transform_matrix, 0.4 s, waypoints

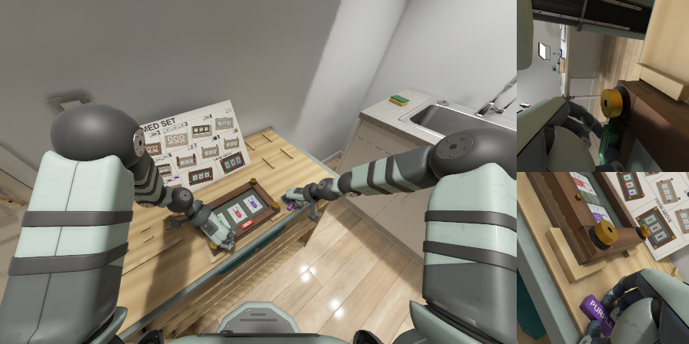R 498 -129 856, 0 0 -100, 60 80 0, 9, tips 15 24 90, 15 55 91, 5 37 62, -8 34 56. L 360 91 899, 29 -44 -85, 83 56 -1, 7, tips 15 -25 90, 15 -53 92, 5 -38 53, -8 -36 47. Base. Head 0 47. Camera 135 0 1450, 68 0 -73, 0 -100 0
right matrix: -0.803 0.596 0.004 0.498 0.596 0.803 0.002 -0.129 -0.002 0.004 -1.000 0.856; gripper: 0.009; thumb: 0.015 0.024 0.090; index: 0.015 0.055 0.091; middle: 0.005 0.037 0.062; ring: -0.008 0.034 0.056
left matrix: -0.478 0.831 0.285 0.360 0.705 0.557 -0.439 0.091 -0.523 -0.009 -0.852 0.899; gripper: 0.007; thumb: 0.015 -0.025 0.090; index: 0.015 -0.053 0.092; middle: 0.005 -0.038 0.053; ring: -0.008 -0.036 0.047
base: 0.000 0.000 0.000
head: 0.000 0.822

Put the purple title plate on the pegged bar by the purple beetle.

right matrix: -0.803 0.596 0.002 0.497 0.596 0.803 0.001 -0.130 -0.001 0.002 -1.000 0.855; gripper: 0.003; thumb: 0.015 0.027 0.090; index: 0.015 0.050 0.091; middle: 0.005 0.036 0.062; ring: -0.008 0.034 0.055
left matrix: -0.501 0.818 0.283 0.361 0.695 0.575 -0.432 0.094 -0.516 -0.020 -0.856 0.916; gripper: 0.017; thumb: 0.014 -0.019 0.090; index: 0.014 -0.059 0.091; middle: 0.005 -0.036 0.058; ring: -0.008 -0.035 0.051
